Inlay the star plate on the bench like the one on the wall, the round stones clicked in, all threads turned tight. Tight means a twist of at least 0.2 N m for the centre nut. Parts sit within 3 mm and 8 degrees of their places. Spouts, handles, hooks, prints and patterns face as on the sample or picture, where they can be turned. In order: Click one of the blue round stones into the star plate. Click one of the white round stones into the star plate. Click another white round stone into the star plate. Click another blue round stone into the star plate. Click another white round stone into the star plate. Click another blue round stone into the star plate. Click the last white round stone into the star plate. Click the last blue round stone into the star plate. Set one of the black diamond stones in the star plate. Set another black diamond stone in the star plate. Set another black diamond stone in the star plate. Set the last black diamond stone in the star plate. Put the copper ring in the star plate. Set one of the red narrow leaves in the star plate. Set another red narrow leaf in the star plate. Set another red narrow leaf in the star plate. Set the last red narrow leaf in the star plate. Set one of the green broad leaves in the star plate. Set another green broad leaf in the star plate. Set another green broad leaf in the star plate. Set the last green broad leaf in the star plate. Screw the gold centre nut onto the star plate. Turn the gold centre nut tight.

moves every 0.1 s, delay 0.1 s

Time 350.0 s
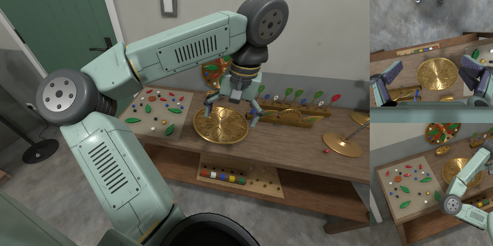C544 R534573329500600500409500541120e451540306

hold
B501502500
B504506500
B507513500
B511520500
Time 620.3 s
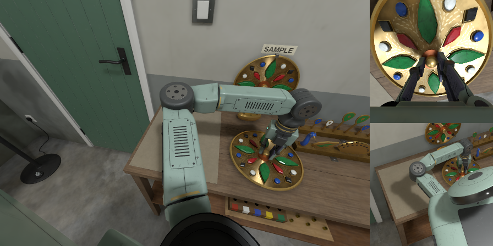C544 R582622333500600500576500435027e491562334

R500500499500558500500
R500500499500558500500
R500500499500558500500e502512502
R500500499500558500500
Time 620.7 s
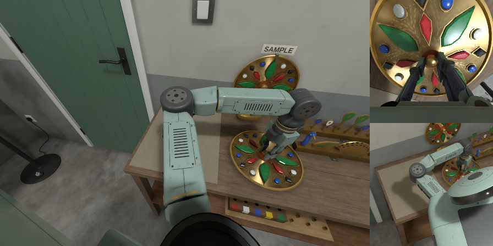C544 R582622333500600500514500401027e491565334

R499500499500558500500
R499500499500558500500
R499500499500557500500
R499500499501558500500
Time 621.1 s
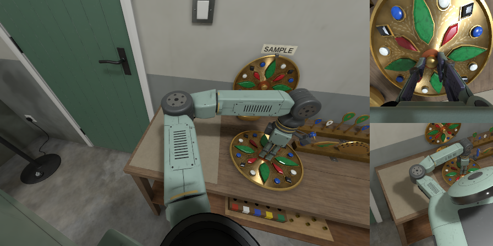C544 R582623333500600499437500422027e492569335

R499500499501558500500
R499500499500557500500
R499500500500558500500
R499500500500557500500e502509501
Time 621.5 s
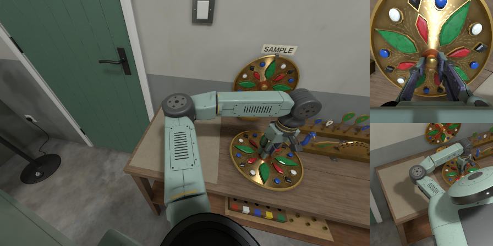C544 R582623333500600500400500506027e492572335

R499500500500557500500
R500500500500558500500
R500500500500558500500
R500500500500556500500
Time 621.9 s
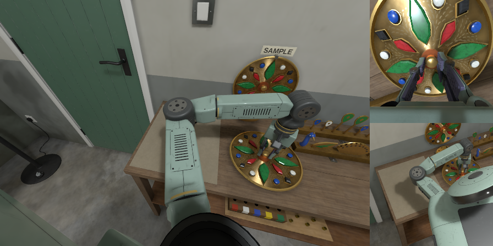C544 R582624333500600500429500570027e493575336

R500500500500545500500
R500500500500531500510
R500500500500517500507
hold
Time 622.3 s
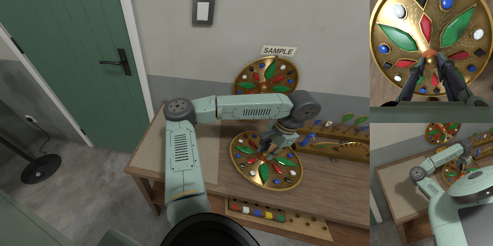C544 R582624333500600500480500598032e493576336

hold
R500500500500497500500
R500500500500487500500
R500500500500474500500e500503500
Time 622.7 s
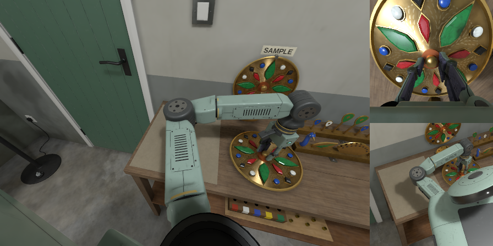C544 R582624333500600500478500597034e493576336

R500500500500460500500
R500500500500449500500
R500499500500444500500
R500500500500443500500
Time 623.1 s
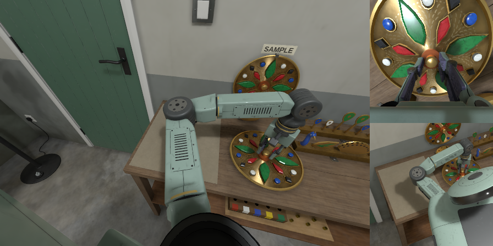C544 R582622333500600500419500559034e493574336

R500500500500442500500
R500500500500443500500
R499500500500441500500
R500500500500442500500
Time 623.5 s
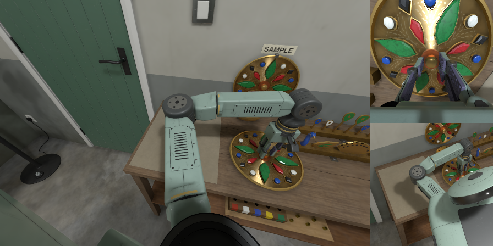C544 R582623333500600500402499480034e492571335

R500500500500442500500e498495499
R500500500500442500500
R500500500500443500500
R500499500501444500500e499495500
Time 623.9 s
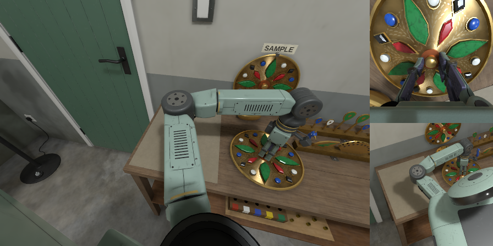C544 R584620333500600499440499420034e494567335

R500500500501443500500
R500500500500442500500
R500501500500442500500
R500500500500442499500
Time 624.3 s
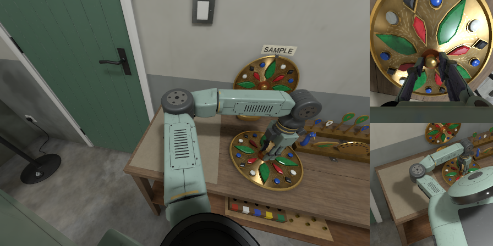C544 R582623333500600500529500404034e492566335

R500500500500443499500
R499499500500443500500
R500500500500443500500
R500500500500443500500
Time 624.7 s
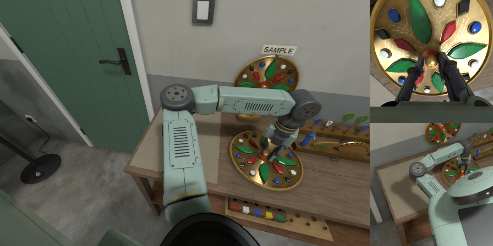C544 R582623333500600500585500448034e491563334

R500500500500443500500
R500499500500442500500
R500500500500443500500
R500500500500442500500e500490497
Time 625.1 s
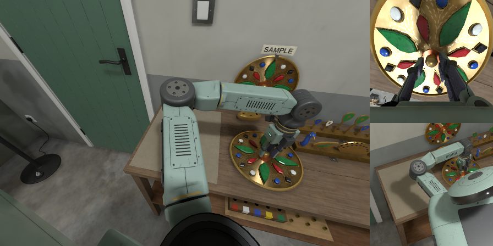C544 R582623333500600500593500536034e492556333

R500500500500442499500
R500500500500445500500
R500500500500457500500
R501500500500473500500
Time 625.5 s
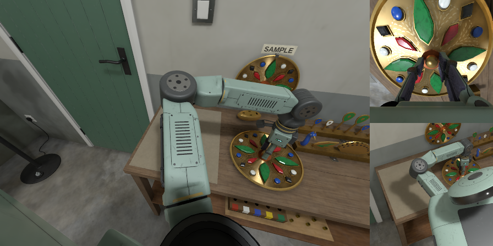C544 R582622333500600500543500590034e492551331

R500500500500487500500
hold
hold
R500500500500500500480
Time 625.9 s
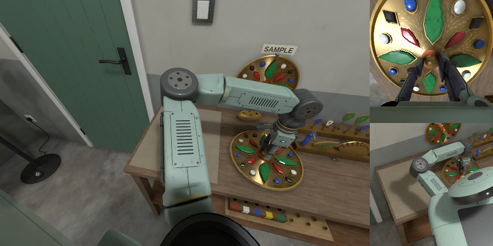C544 R582622333500600500532500595034e492550331

hold
hold
hold
hold
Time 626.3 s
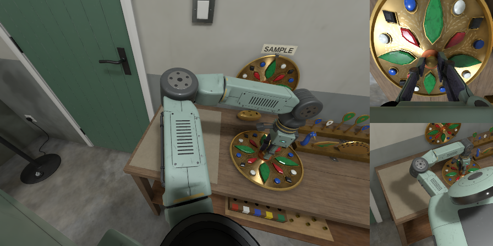C544 R582622333500600500532500595028e492550331

hold
hold
hold
hold
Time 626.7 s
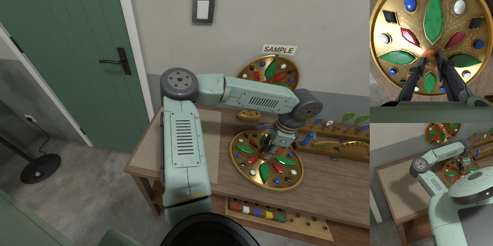C544 R582622333500600500532500595027e492550331

hold
R500500500500510500500
R500500500500523500500
R500500500500538500500
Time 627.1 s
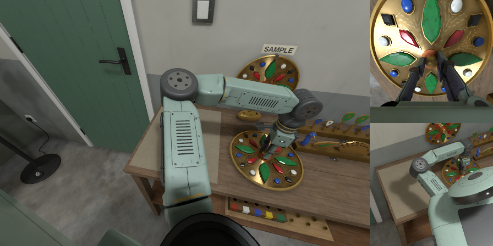C544 R582622333500600500547500588027e492551331

R500500500500549500500e498517505
R500500500500555500500
R500500500500557500500
R500500500500558500500
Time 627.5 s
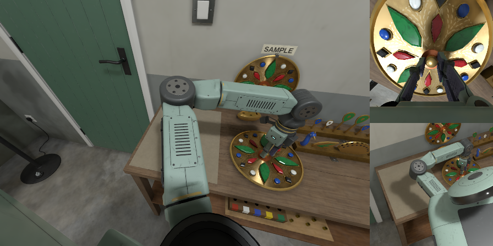C544 R582623333500600500595500533027e491557333

R500500500500558500500
R500500500500558500500
R500500500500558501500
R500500500500558501500
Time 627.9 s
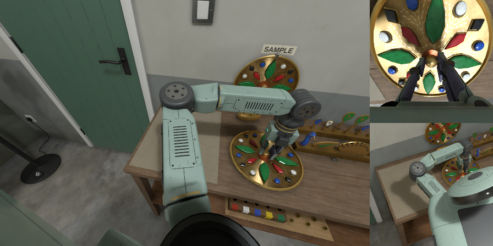C544 R582623333501600500592500461027e491561334

R500500499500557501500
R500500499500556501500e502511502
R500500499500558501500
R500500499500557501500
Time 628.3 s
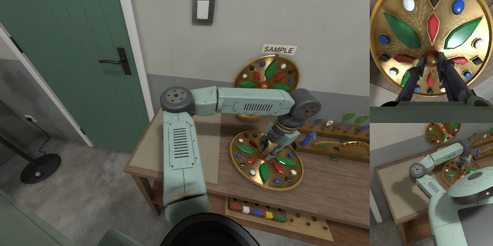C544 R582623333501600500524499403027e491566335

R500500499501558500500
R500500499501558500500
R500500499501558500500
R500500499501558500500
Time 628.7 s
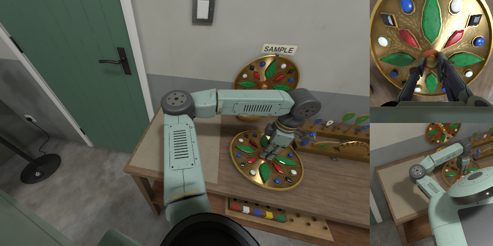C544 R582622333500600499453500412027e492568335

R500500499501558500500
R500500499501557500500
R499500499501557500500e501510501
R499500499501558500500
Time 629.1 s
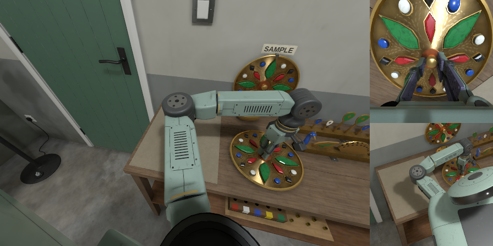C544 R582623333500600500401500486027e492572335

R499500499500557500500
R500500500500493500500
hold
hold
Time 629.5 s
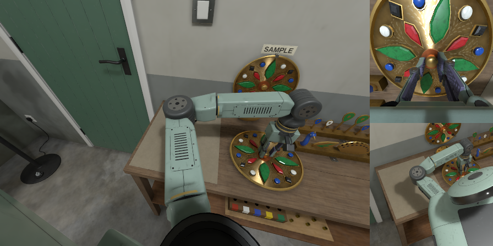C544 R582623333500600500400500502027e493572336

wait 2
R500500500500501500500
R500500500500503500500
R500500500500505500500
R500500500500506500500
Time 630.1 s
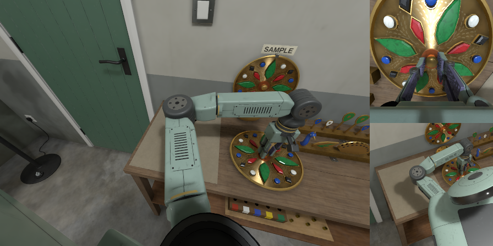C544 R582623334500600500400500501027e492572336

hold
hold
R500500500500502500510
hold
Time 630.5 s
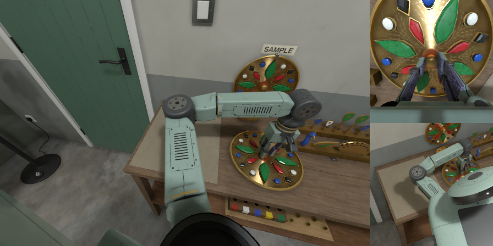C544 R582623333500600500400500504027e492573336

hold
hold
R500499500
R500496500
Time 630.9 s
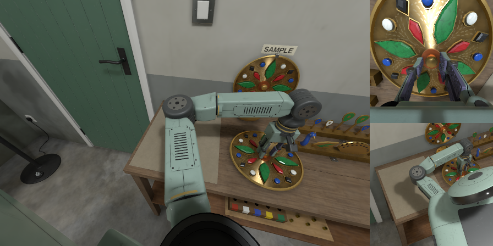C544 R582623333500600500400500506037e492573336

R500492500500500500538
R499484499
R499478497
R499472496e500476497
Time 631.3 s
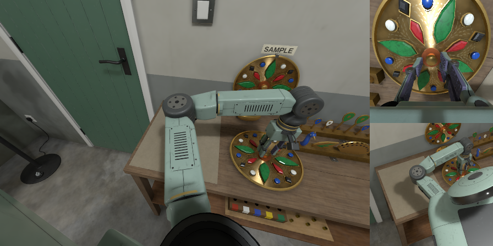C544 R582618333500600500400500506047e493569335

R499470494e499468495
R498470492
R498472490
R498478491
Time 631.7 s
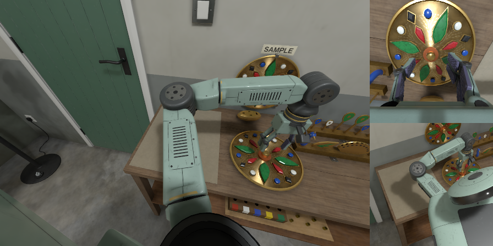C544 R581607331500600500400500506076e492560334

R498483492
R499489495
R500494497
R500498499
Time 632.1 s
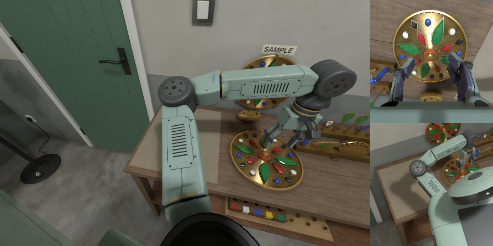C544 R581599328500600500400500506075e492556333

hold
hold
hold
hold
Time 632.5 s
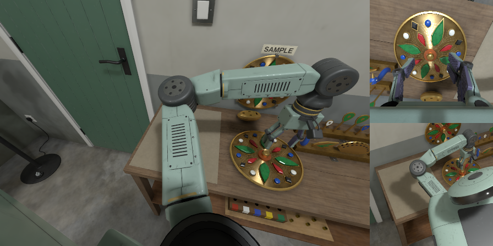C544 R581599327500600500400500506075e492556333

hold
hold
hold
hold
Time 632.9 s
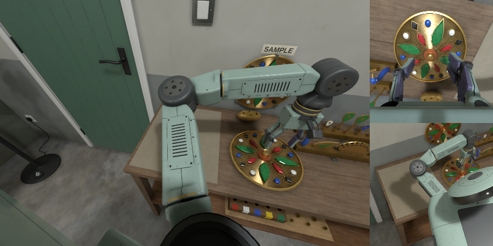C544 R581599327500600500400500506075e492556333

done
